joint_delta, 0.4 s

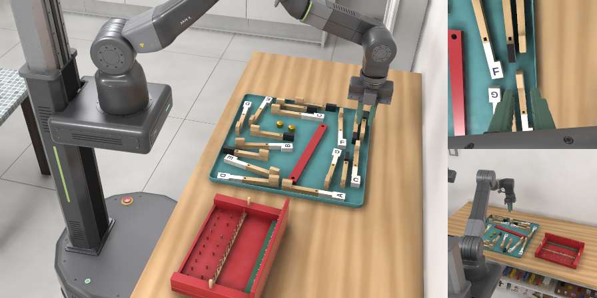R joints -8 64 46 0 69 -79, 750 28 114, 0 0 -100, 100 -5 0, 20. Torso joints 483. Base. Camera 610 -1197 965, -16 76 -63, 98 20 -1

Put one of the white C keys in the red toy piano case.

R506538523500440489500 B500500500
